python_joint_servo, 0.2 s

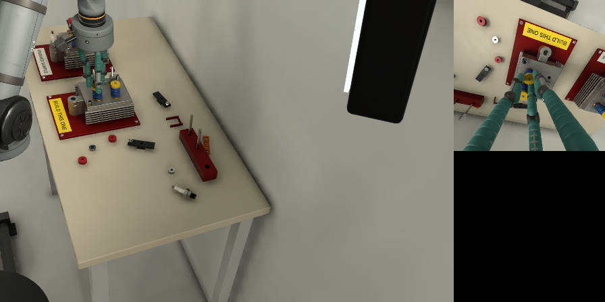R joints 25 -73 31 97 -16 59 -27, 459 224 972, 1 1 -100, -86 51 0, 24. Torso joints 781. Base. Camera 224 -830 1808, 40 59 -70, 89 -42 15
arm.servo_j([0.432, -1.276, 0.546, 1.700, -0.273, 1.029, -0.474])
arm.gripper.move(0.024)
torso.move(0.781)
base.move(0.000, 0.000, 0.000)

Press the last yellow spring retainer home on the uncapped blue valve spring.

arm.servo_j([0.433, -1.276, 0.567, 1.701, -0.265, 1.007, -0.469])
arm.gripper.move(0.016)
